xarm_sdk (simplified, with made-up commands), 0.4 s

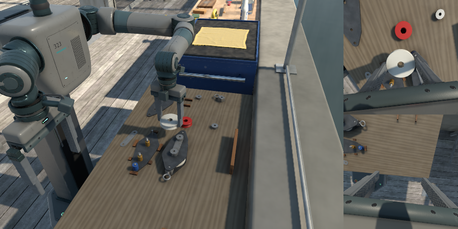R 410 -470 262, 0 0 -100, 0 -100 0, 128. L 534 -7 82, 1 0 -100, 99 -17 1, 82. Base. Camera 834 -784 739, -28 75 -60, 95 32 -4
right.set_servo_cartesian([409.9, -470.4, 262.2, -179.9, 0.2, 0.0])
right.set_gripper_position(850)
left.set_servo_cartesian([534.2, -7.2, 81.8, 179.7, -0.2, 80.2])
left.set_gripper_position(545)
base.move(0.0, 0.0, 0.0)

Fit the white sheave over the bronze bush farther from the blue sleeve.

right.set_servo_cartesian([409.9, -470.3, 262.2, -179.9, 0.1, 0.0])
left.set_servo_cartesian([471.0, -88.9, 76.3, 180.1, 0.4, 91.3])
left.set_gripper_position(479)
base.move(0.0, -0.1, 0.0)
